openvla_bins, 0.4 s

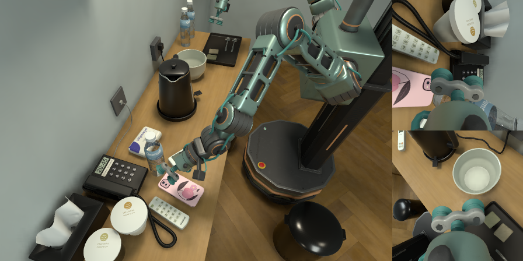R 87 -490 1042, -30 88 36, -71 -46 53, 40. L -92 134 684, -76 57 32, -65 -72 -27, 40. Camera 748, 1 -63 -78

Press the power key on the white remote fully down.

128 128 128 128 128 128 255 132 124 128 128 128 128 255
